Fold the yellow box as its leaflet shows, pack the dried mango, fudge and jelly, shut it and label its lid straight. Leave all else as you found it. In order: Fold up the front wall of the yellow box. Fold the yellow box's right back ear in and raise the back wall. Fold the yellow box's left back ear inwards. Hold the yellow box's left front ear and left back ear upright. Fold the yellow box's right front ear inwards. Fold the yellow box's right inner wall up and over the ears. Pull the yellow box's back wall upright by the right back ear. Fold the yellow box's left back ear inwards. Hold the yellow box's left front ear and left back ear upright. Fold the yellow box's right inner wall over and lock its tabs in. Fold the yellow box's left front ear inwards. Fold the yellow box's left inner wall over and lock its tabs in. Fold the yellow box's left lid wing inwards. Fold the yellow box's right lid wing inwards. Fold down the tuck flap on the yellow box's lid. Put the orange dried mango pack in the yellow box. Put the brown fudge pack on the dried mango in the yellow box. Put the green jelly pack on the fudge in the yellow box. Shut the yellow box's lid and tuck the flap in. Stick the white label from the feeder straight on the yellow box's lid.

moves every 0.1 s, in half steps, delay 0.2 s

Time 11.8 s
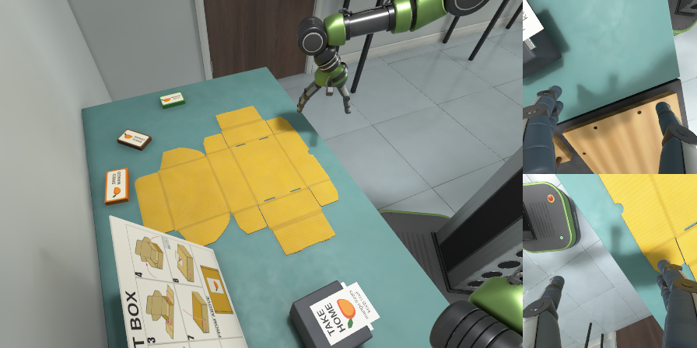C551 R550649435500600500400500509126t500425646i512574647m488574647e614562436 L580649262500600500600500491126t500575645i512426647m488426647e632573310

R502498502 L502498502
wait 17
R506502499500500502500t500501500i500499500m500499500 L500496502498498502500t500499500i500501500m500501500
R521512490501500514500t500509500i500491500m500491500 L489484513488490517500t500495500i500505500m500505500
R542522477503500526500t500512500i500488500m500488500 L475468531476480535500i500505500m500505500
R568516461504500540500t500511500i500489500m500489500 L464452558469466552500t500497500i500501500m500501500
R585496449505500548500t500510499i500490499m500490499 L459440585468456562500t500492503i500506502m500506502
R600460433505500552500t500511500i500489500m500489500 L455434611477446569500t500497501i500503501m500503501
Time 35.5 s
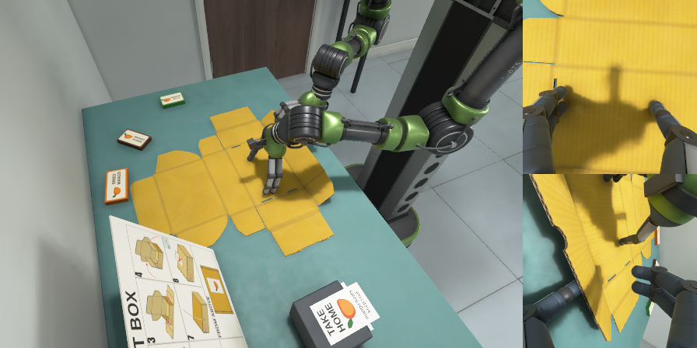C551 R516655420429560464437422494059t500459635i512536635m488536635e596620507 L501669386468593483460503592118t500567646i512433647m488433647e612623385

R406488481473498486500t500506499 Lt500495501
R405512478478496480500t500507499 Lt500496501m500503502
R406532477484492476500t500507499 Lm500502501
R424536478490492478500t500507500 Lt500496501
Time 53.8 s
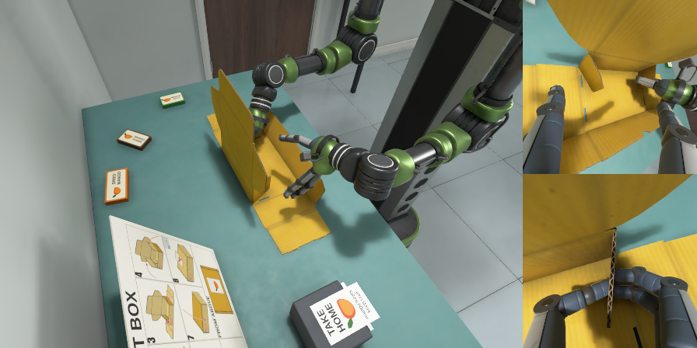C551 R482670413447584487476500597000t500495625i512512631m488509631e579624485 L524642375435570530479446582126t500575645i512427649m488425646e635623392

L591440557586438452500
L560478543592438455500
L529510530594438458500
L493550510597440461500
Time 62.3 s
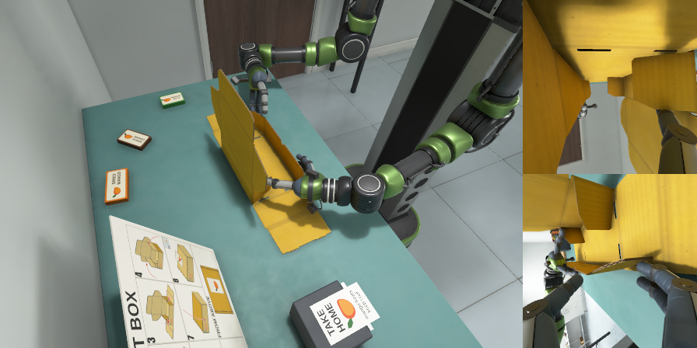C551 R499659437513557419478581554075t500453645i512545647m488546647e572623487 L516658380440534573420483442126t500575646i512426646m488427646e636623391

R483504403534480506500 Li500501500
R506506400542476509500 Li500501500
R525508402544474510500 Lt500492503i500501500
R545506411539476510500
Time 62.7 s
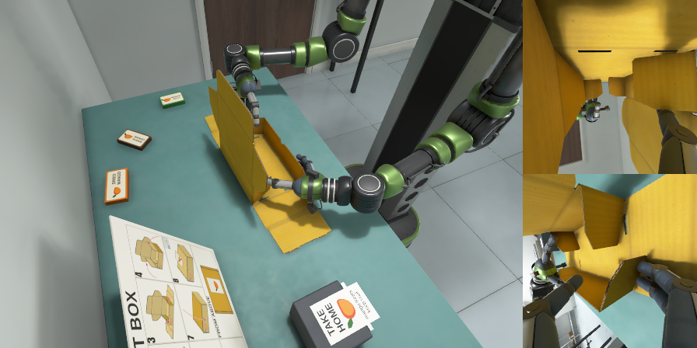C551 R496660421520574435468567567076t500453645i512547647m488546647e564622484 L516658380440534572420483442126t500576645i512427647m488427646e636623392

R560506421534480508500
R571506441522486505500
R574506460514492502500m500497500
R555504478m500496500 Lt500492502i500500499
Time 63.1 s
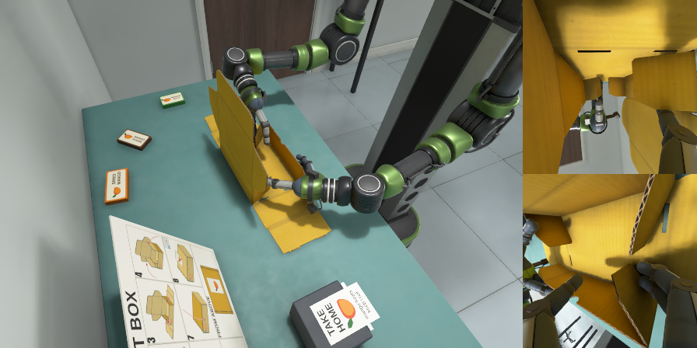C551 R504661410522585451458553573076t500453645i512546647m488548647e564622480 L516658380440534572420483442126t500575645i512427647m488427646e636623392

R531502489503498499500
Rm500496500
R499500497t500505496i500496497m500494499 Lt500492503
R474490500t500514484i500488486m500487487 Li500499500
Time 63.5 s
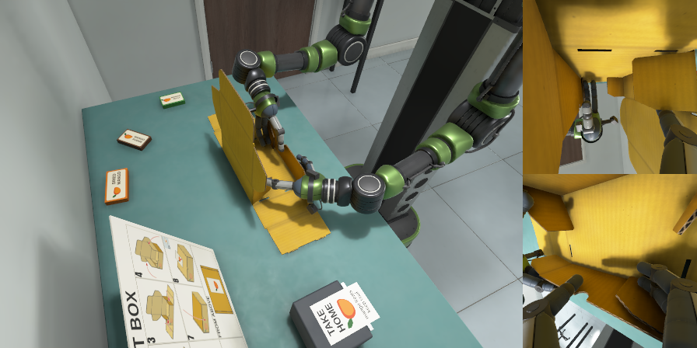C551 R511661408523586454456551574076t500453645i512545647m488547646e569623481 L516658380440534573420483442126t500575645i512427646m488427646e636623391

R448476504i500487484
R427462523496502500500t500511489i500489488m500488487 Li500499500
R423452543490506498500t500511496i500490495m500490493 Lt500492504
R431446568482510497500t500503499i500495499m500494498
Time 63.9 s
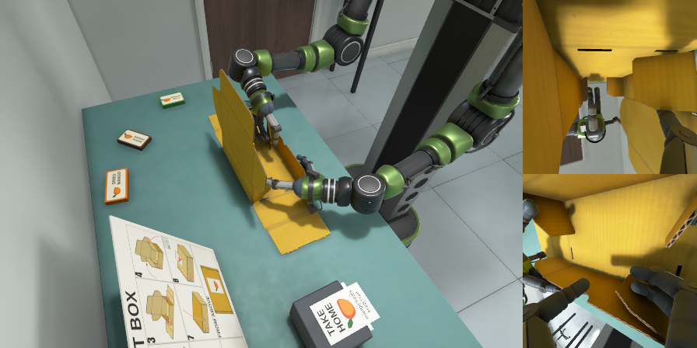C551 R505658408523586454456551574048t500467630i512531632m488533634e564622480 L516658380440534573420483443126t500575645i512426646m488427646e635623391

R440446588480518496500t500505497i500496498m500497497
R441478612498526499500t500512494i500491496m500491496
R436516629523532501500t500519490i500486494m500487494
R431548640542534503500t500500501i500499500m500499500
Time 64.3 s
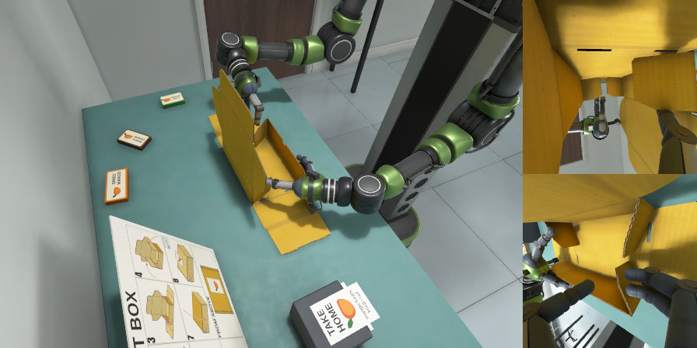C551 R494650421520581444463559572032t500475627i512524630m488526630e561621482 L516658380440534572420483442126t500575646i512426646m488427646e636623392

R427562645550532504500t500494505i500503503m500502503
R422570645555528504500 Lt500491503i500500501
R422572636555520504500 Li500501501
R430566601545496506500 Lt500491503i500501501
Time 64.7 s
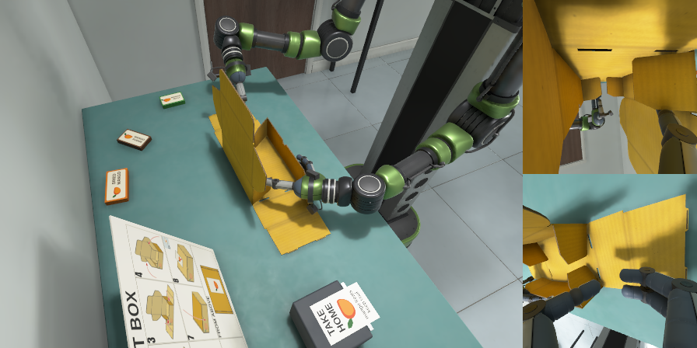C551 R483659445510592463477538589028t500478629i512522630m488523630e559621486 L516658380440534572420483442126t500575646i512426646m488427646e636623392

R443556556532472507500
R465538511517460507500
R484520482504460506500
R497508477
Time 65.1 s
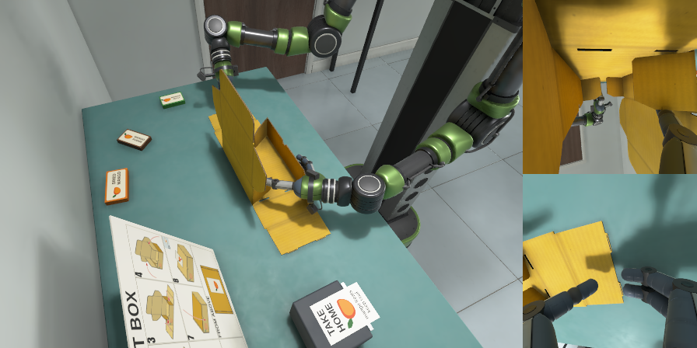C551 R473669458508598483466519592029t500477629i512522631m488523631e549618486 L516658380440534572420483442126t500575645i512426647m488427646e636623392

hold
hold
R499500497500498500500
Li500500499
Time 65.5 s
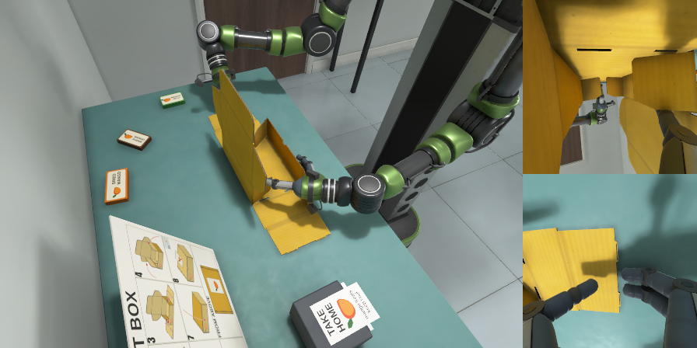C551 R473669456508598483458519589029t500477629i512522631m488523631e546617485 L516658380440534572420483442126t500574645i512426647m488427646e636623392

hold
Li500500499
R503510499
R508528497500502500500
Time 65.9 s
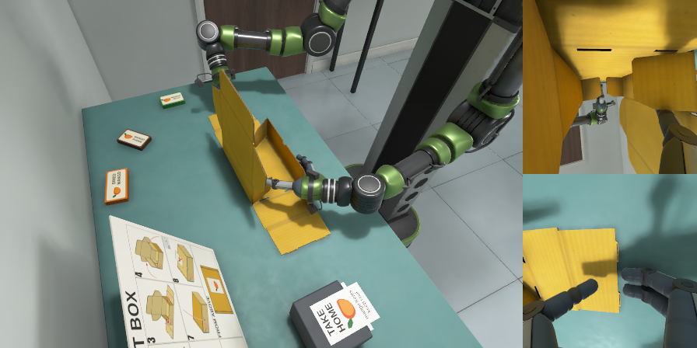C551 R473669456508598483458519589029t500477629i512522631m488523631e546617485 L516658380440534572420483442126t500574645i512427646m488427646e636623392

R513536495500504500500
R512528492
R508514486
R510506478
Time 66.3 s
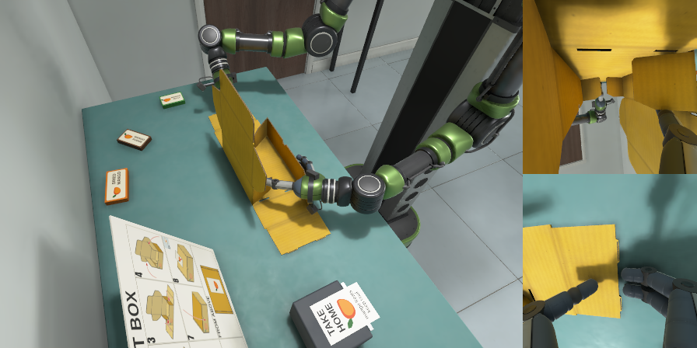C551 R474673455508598483459519589029t500477629i512522630m488523630e548618485 L516658380440534572420483442126t500574645i512427646m488427646e636623392

R510506478
R507506483i500501501 Li500499500
R505500489
R504488491 Lt500492504i500499501
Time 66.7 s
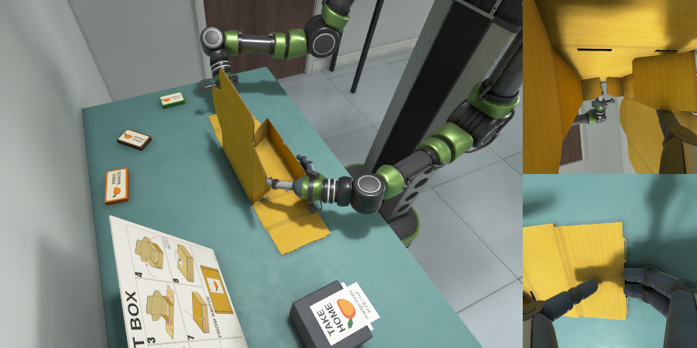C551 R475673453507598483459518589031t500477629i512525631m488525630e549618484 L516658380440534572420483442126t500575645i512427646m488427646e636623392

R504476491i500497500m500497500
R505466489i500496499m500496499 Li500501501
R506458487i500495498m500494498
R508454482i500494498
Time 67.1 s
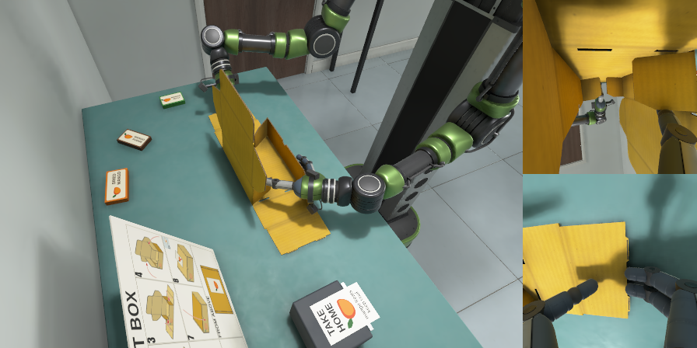C551 R475670453508598483459519589033t500477629i512527632m488527632e549618484 L516658380440534572420483442126t500576646i512425647m488427646e636623392

R508452475i500493498m500493498 Lt500490503i500501500
R512452468i500493498m500492498
R513456464i500492498m500492498
R517462461i500492497 Li500500499
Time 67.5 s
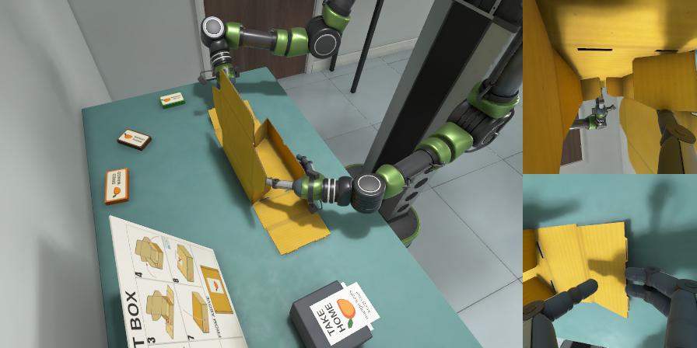C551 R477661450508598483459519589032t500477629i512525631m488525631e550619484 L516658380440534572420483442126t500575646i512427647m488427646e636623392

R505480483493502497500m500493498
R484506526479508493500
R471538557470510489500 Li500499499
R468564565466506488500i500503501m500502500 Li500499500
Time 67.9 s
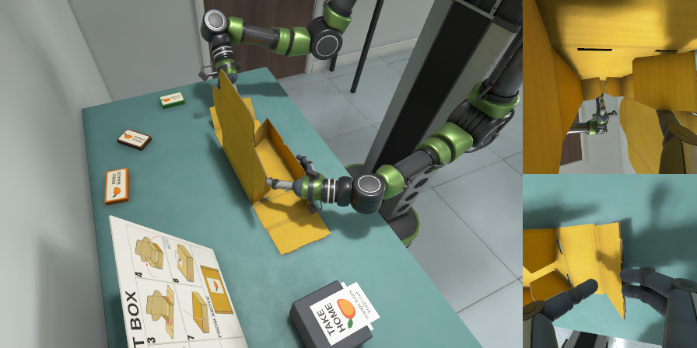C551 R478658448509598480461522589025t500476629i512519629m488519630e550619484 L516658380440534572420483442126t500575645i512427646m488427646e636623392

R478574545472500488500i500504502m500504501 Li500499500
R491568520484494491500i500504502
R498546504493494495500m500503501
R502526496
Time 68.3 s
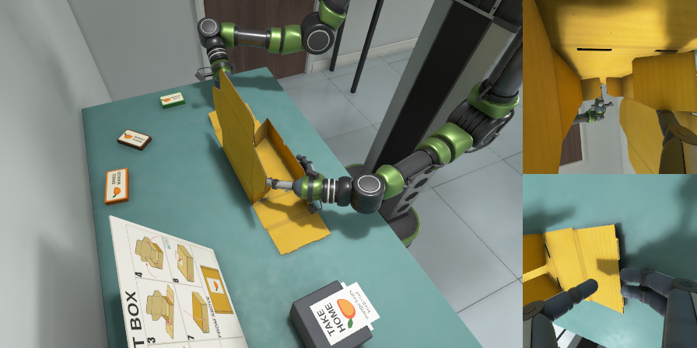C551 R474669456515592463464540584028t500476629i512522630m488522630e545617488 L516658380440534572420483442126t500574646i512426646m488427646e636623392

R500510496500498500500i500501500
hold
hold
Ri500501500
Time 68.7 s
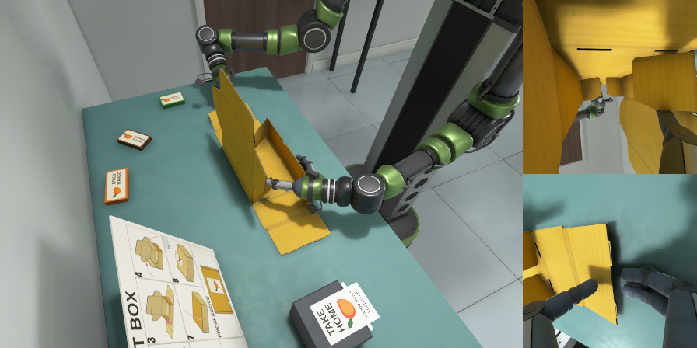C551 R474671456516592463463540584029t500476629i512522630m488523630e543616488 L516658380440534572420483442126t500574645i512426646m488427646e636623391

R503502493
R516498463496500500500 Li500500501
R531488428489502504500t500496500i500505500m500505500 Li500501501
R540460402479504513500t500490500i500512500m500511500 Li500501501
R542426392472506520500t500491500i500510500m500511500
R542388392464504524500i500506500m500506500 Lt500492503
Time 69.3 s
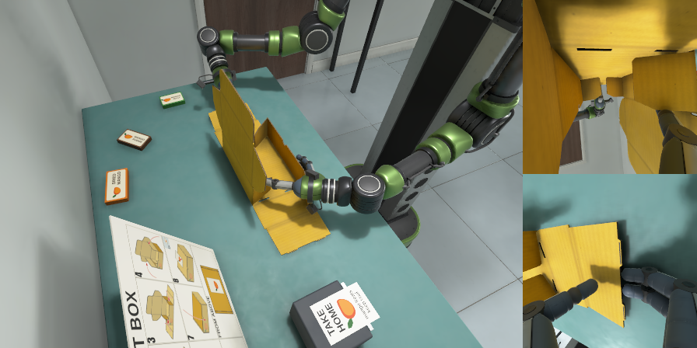C551 R476670450515591460463542583033t500475630i512525631m488525630e549618486 L516658380440534572420483442126t500574645i512426647m488427646e636623392

R545364391461498525500m500501500
R551368387460488522500
R555390382461482520500i500498500
R554430384464484517500i500498500m500498500
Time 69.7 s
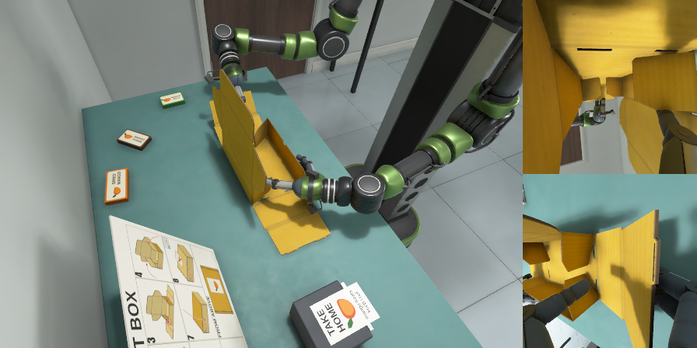C551 R483652432502583444457552574050t500467630i512534631m488533630e560622484 L516658380440534572420483442126t500575645i512427647m488427646e636623392

R549468392469488515500i500496500 Li500500499
R536498416479492513500m500495500
R527514442485494509500i500483499m500489500 Lt500488505
R502510494490496509500i500479498m500486499 Lt500486506
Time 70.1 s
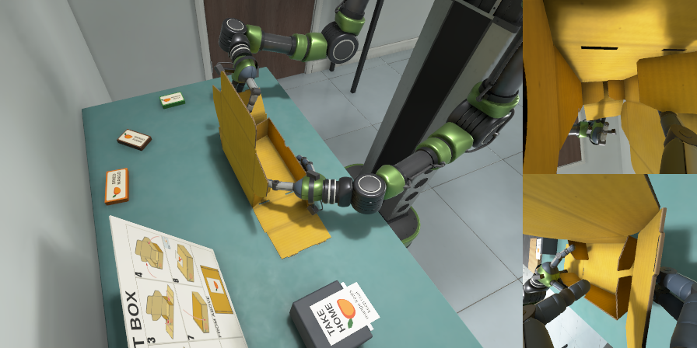C551 R491640416499572430447559561060t500467630i512546631m488541631e565622483 L516658378440535572421483442126t500579643i512427647m488427646e636623392

R482500542490498509500i500477497m500484499 Lt500484507
R451482599490508509500i500474496m500483498 Lt500482507
R425466653489518506500i500475495m500485497 Lt500481507
R406470691488528502500i500480494 Lt500481507
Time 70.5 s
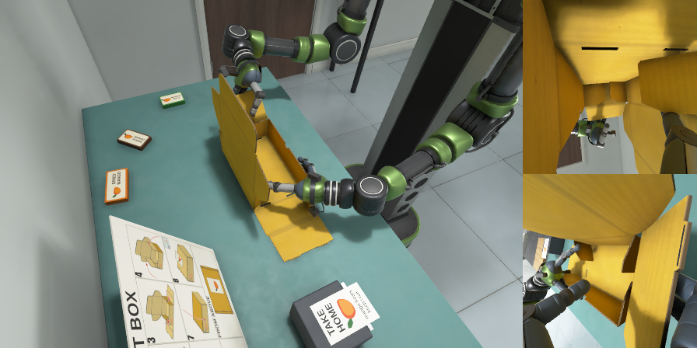C551 R490641416497567426442559556054t500467630i512540632m488535632e565623484 L516658378440535572421483442126t500580643i512427646m488427646e636623392

R401490703489532500500m500501500
R406520692492530499500i500501500m500506501 Lt500483506
R417546671496524500500i500511503m500508501 Lt500483506
R437582630502518501500i500513504
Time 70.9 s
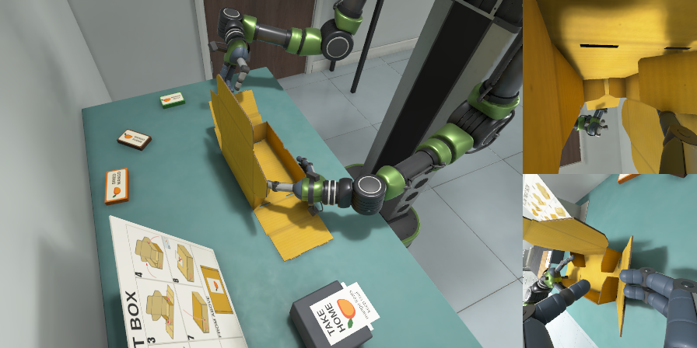C551 R476637445485562423450563560038t500467630i512518627m488525629e559621490 L516658378440535572420483442126t500576645i512427646m488427646e635623391

R459610589509512500500m500503501 Li500500501
R484630537512508498500i500505501
R503628493512504498500
R519606460509502500500
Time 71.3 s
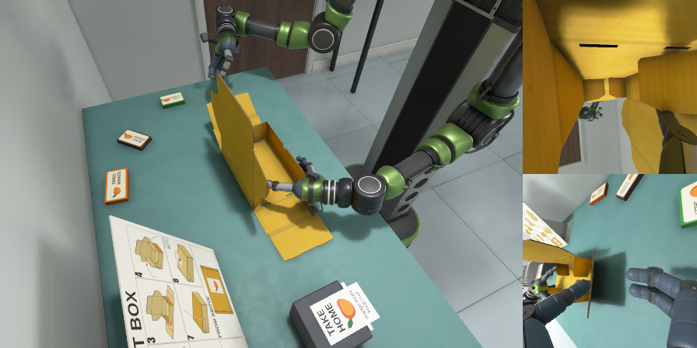C551 R465652466477563425456562565047t500467630i512531630m488532631e552619495 L516658378440535572420483442126t500575646i512426647m488427646e635623392

R524572449508502501500
R519524460
R510486478
R504478491
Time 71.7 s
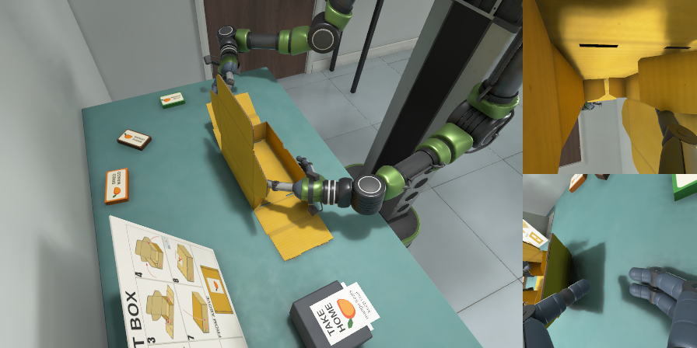C551 R468666460477565428457559568047t500467630i512532630m488532631e555620493 L516658378440535572420483442126t500575646i512426647m488427646e635623392

hold
hold
hold
Li500501499
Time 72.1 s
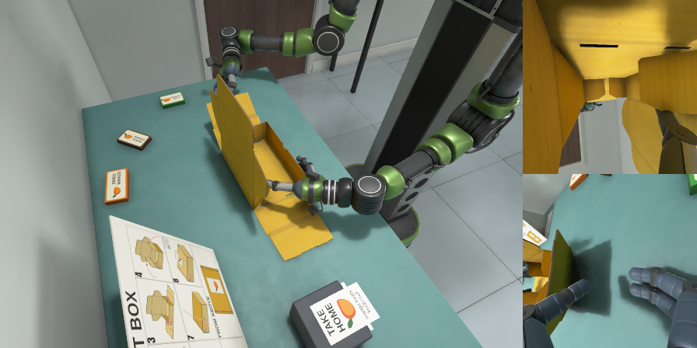C551 R469663458476566429457559569048t500467630i512532630m488532631e557621492 L516658378440535572420483442126t500574646i512426647m488427646e635623392

hold
hold
hold
R499500502
Lt500485505i500499500
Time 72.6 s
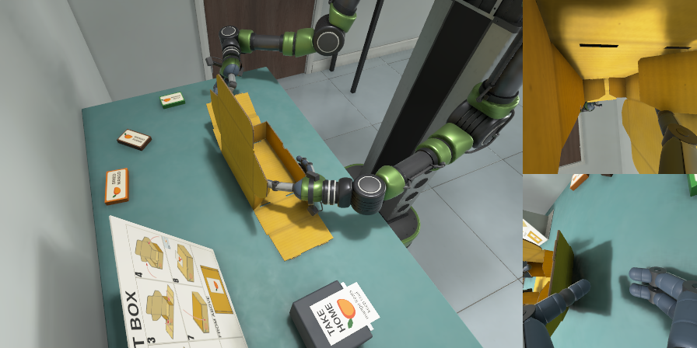C551 R469663458476566429457559569048t500467630i512532630m488532631e557621492 L516658378440535572420483442126t500574646i512427646m488427646e635623392

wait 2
R516490444494486498500 Li500500501
R532474390488474497500
R545448365486468496500
R549428377488470497500
R553422392493474497500
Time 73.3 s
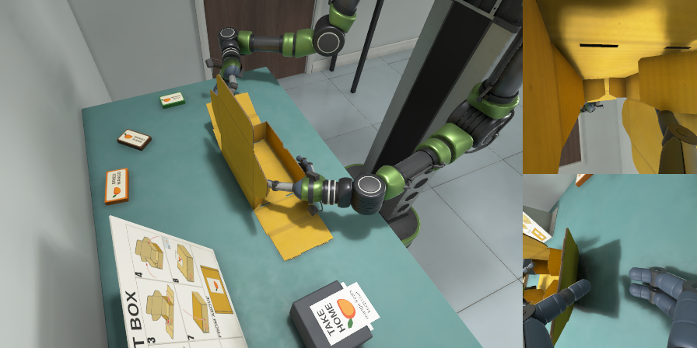C551 R473659445485563424451562561048t500467629i512532630m488532631e557621489 L516658378440535572420483442126t500574646i512426647m488427646e635623392

R555430397497476497500 Lt500486505
R558460392502476494500 Li500501500
R563496379508478492500t500496502
R561532374516486494500t500494503
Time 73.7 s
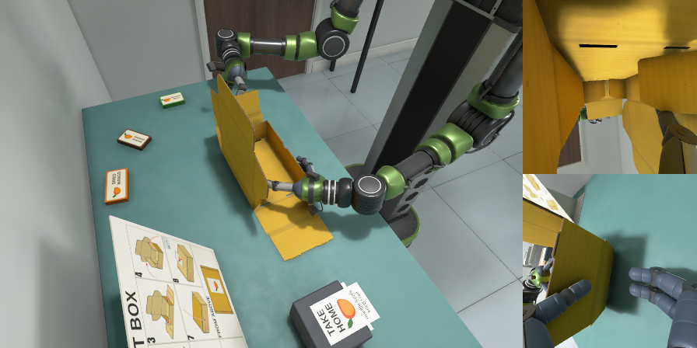C551 R480648433496560420445566552042t500472627i512532630m488532631e558621486 L516658378440534572421482442126t500575645i512426647m488427646e635623392

R547544401518496495500t500503501i500496500m500496500
R532552431523506503500t500504501i500495500m500495500 Lt500489504
R516554457531516513500t500504500i500495500m500495499
R504554480548526530500t500505500i500500501m500500501 Lt500490503
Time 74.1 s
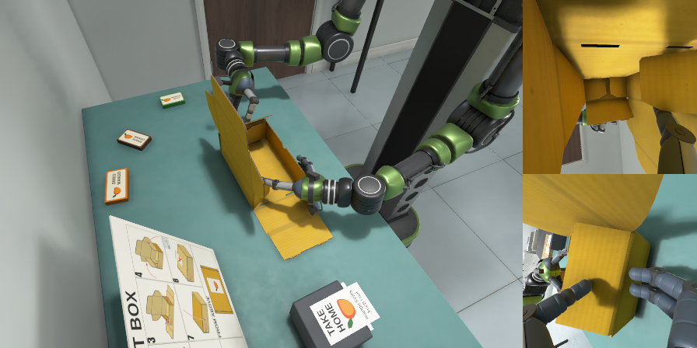C551 R490652413504567426444563553044t500470630i512531630m488531630e561622482 L516658379440534572420483442126t500572647i512427647m488427646e636623392

R493558491561534540500m500500501
R486560498570540545500t500501500i500500501 Lt500490503
R480560507570540545500t500502499i500496499m500496499
R479558513558536538500m500497499 Li500499500
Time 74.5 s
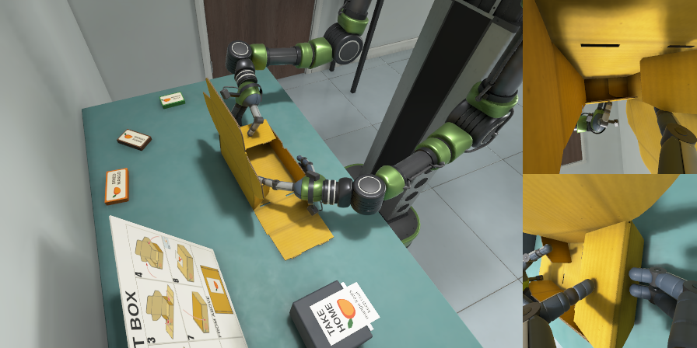C551 R489661411480584450445532577041t500473629i512532631m488532630e571623483 L516658379440534572420483442126t500573646i512427647m488427646e635623392

R481552514542528529500 Lt500491503
R485538509520514520500t500503499i500498500m500498500
R491526507505504509500
Rt500503499i500498500m500498500 Lt500491503
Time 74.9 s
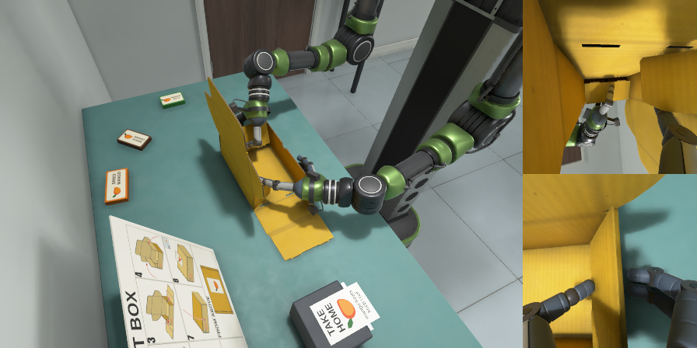C551 R487668413459589478456501590038t500474628i512528630m488529630e576624484 L516658379440534572420483442126t500573646i512426647m488427646e636623392

Rt500503500i500498500m500497500 Lt500492503i500501500
Rt500504500i500497500
R497502501t500505499m500497499 L497502501500500500500t500492503
Rt500506498i500496499m500497499 Lt500492503
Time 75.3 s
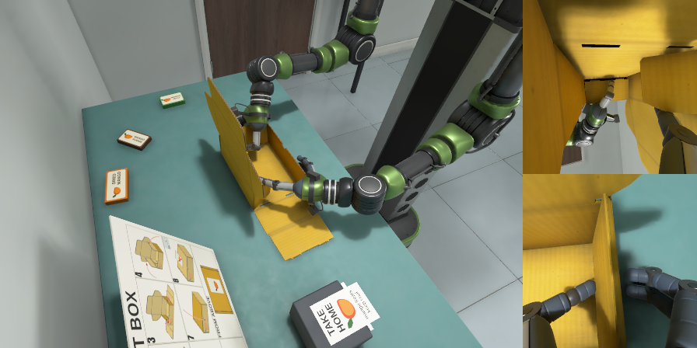C551 R486670414456587479456500590033t500476628i512526630m488527630e577624484 L516658379440535572420483442126t500574646i512426647m488427646e636623392

Rt500506498i500496499m500496499
Rt500505499i500496499m500496500 L499502502t500495502
Rt500505499i500496499m500496499 Lt500498501
Rt500506499i500496500m500496500 Lt500499501
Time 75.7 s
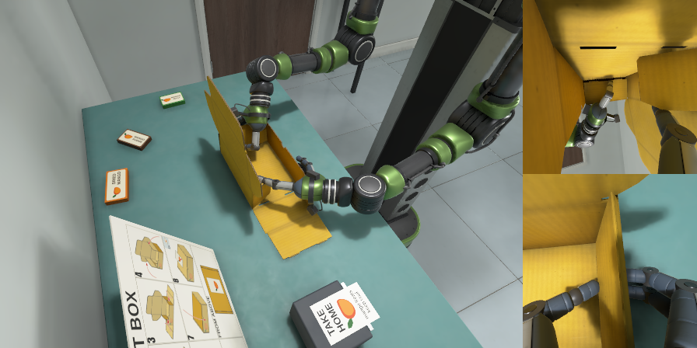C551 R485671414457588479456500590024t500481626i512522629m488522629e577624484 L515658379439535572421481442126t500569648i512427647m488427646e636623392

Rt500506498i500495499m500495499 Lt500500501
Rt500507498i500495499m500495499 L503510503504502495500t500501500
R502500501497500501500t500507497i500494498m500494498 L508522508509502489500
R502498501496498500500t500508497i500493498m500494498 L511530509513502484500t500500499
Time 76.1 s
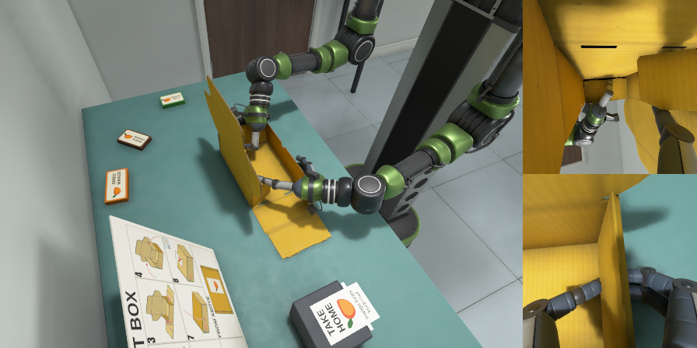C551 R486671414457588479456500590021t500483627i512521629m488521629e577624484 L516658379439534572421482442126t500571648i512427647m488427646e636623392

R502492501490494498500t500508496i500493498m500493498 L512532507t500500499
R501486503489494495500t500509496i500492498m500493498 L508532506
R497484503t500510495i500492497m500492498 L505532504507502488500
R495484502t500511494i500491496m500491497 Lt500495502
